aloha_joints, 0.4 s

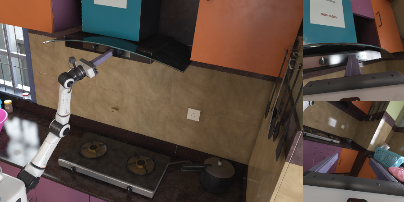R joints 18 45 31 94 -61 90 -61, 462 -346 1062, 46 89 -7, 88 -44 21, 128. L joints 162 41 -84 47 -164 68 15, 304 629 1717, 43 82 38, 88 -47 0, 0. Torso joints 267. Camera 938 -543 2130, -28 85 -45, 93 35 9
[2.832, 0.714, -1.459, 0.822, -2.856, 1.184, 0.269, 0.00, 0.320, 0.784, 0.538, 1.646, -1.072, 1.578, -1.056, 1.00, 0.267]

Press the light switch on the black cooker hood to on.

[2.831, 0.715, -1.456, 0.791, -2.853, 1.153, 0.257, 0.00, 0.320, 0.784, 0.538, 1.646, -1.072, 1.578, -1.056, 1.00, 0.267]
